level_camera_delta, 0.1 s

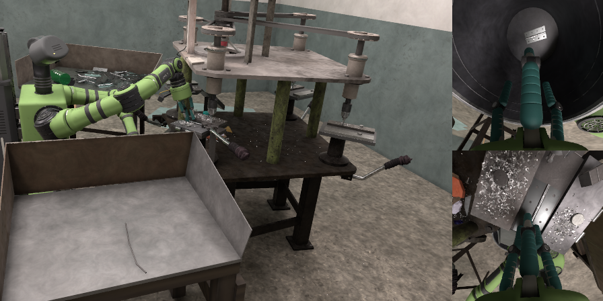R -110 543 1569, 34 94 -2, 43 -17 -89, 20. L -328 962 1686, 14 99 7, -25 10 -96, 71. Camera 1276, 4 40 92, 100 -9 0

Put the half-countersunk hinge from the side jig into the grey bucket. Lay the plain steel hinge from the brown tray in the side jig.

R509505495500500499501 L500500500500500500500
